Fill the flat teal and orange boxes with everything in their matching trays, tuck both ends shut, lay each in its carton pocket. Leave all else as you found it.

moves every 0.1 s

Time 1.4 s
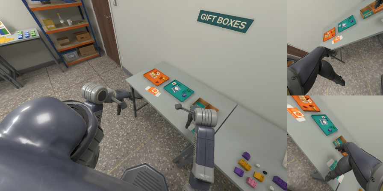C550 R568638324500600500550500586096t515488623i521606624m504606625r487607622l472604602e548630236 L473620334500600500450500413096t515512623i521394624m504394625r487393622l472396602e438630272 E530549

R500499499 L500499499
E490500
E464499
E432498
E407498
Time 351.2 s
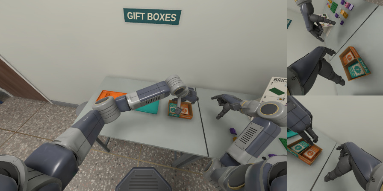C549 R600618333484597519508482598073t516487623i515606624m506544576r491540566l479538558e575629257 L557620346499589545400496505096t515511623i524396625m506395626r490460566l479461559e459590309 E500549

R502494490 L464488484500490500500
R502495490 L464489483499491501500
R501495490 L464490483499490501500
R501495490 L465490484500490501500
R501496494 L470492487500490501500
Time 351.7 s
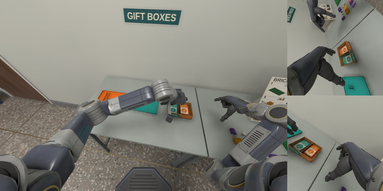C549 R602616328484597519508482598072t516487623i515606624m506544575r490540566l478539559e576629256 L538614337490589544401496487096t515512623i524395625m506394626r490460566l479461559e445594308 E500549

L478494490500491501500
L488497494
R499500499
hold
L500499499500500500500
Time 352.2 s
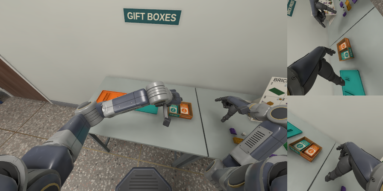C549 R602616327484597519508483598072t516487623i515605624m506544575r490540566l478539559e576629256 L532613334486589543402495479096t515512623i524395625m506394626r490460566l479461559e442595307 E500549

hold
hold
hold
hold
hold
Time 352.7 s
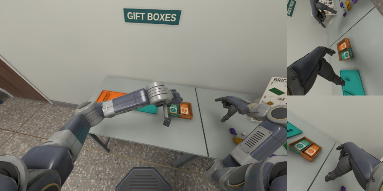C549 R602616327484597519508483598072t516487623i515605624m506544575r490540566l478539559e576629256 L532613334486589543402495479096t515512623i524395625m506394626r490460566l479461559e442595307 E500549

hold
hold
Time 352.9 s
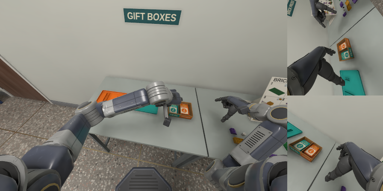C549 R602616327484597519508483598072t516487623i515605624m506544575r490540566l478539559e576629256 L532613334486589543402495479096t515512623i524395625m506394626r490460566l479461559e442595307 E500549

hold
hold
hold
hold
hold
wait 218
done
